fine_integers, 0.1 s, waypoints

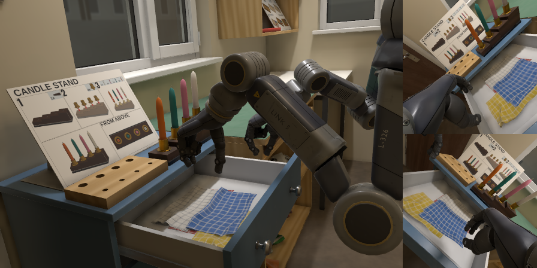R 419 -47 800, 7 1 -100, 98 16 7, 14, tips 15 32 125, 23 61 126, 6 61 125, -10 41 66, -22 40 59. L 467 199 851, 4 -1 -100, -98 17 -4, 60, tips 15 -9 125, 23 -84 126, 6 -84 125, -10 -40 66, -21 -39 60. Base. Camera 137 786 1121, 47 -83 -29, -88 -47 -8
41933,-4710,79991,20071,23615,835,1366,1520,3247,12472,2349,6109,12573,626,6118,12541,-989,4054,6611,-2179,3956,5914,46700,19919,85142,-20008,23872,-541,5985,1512,-944,12464,2348,-8442,12561,639,-8416,12516,-974,-4004,6591,-2107,-3914,5962,0,0,0

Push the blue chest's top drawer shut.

38345,-4357,79991,20216,23846,353,1347,1527,3248,12475,2349,6165,12482,625,6040,12496,-993,4044,6647,-2143,3960,5871,45864,21060,86142,-20150,23867,-443,5964,1522,-901,12462,2345,-8458,12562,635,-8431,12519,-979,-3999,6577,-2160,-3922,5960,3,26,2
